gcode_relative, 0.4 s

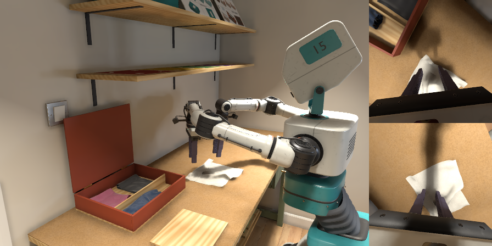R 522 -23 102, 13 -3 -99, -85 51 -12, 33. L 575 114 104, 5 -5 -100, 76 -64 7, 52. Base. Camera -179 1092 596, 62 -75 -25, -77 -63 -1

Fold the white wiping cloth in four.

T1 G91 G1 X-29.7 Y31.3 Z0.5 A0.7 B4.0 C-13.7 S33.0
T2 G91 G1 X4.8 Y8.5 Z-6.2 A1.0 B0.9 C-11.9 S47.1
